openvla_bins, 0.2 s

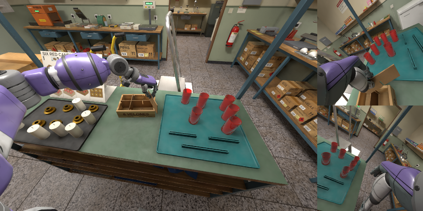R 437 51 232, 0 70 72, 32 -68 66, 96, tips 15 -12 123, 21 106 124, 4 106 125, -13 107 122. L -39 -50 559, 8 67 73, -90 36 -23, 0, tips 15 -40 124, 24 -52 126, 6 -53 125, -10 -42 56. Base. Camera 508, 0 -70 -72

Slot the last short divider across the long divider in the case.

128 128 128 128 128 128 255 128 128 128 128 128 128 128 128 128 128 128 128 112 115 140 128 148 148 0 128 128 128 128 128 128 128 128 128 128 128 128 128 128 128
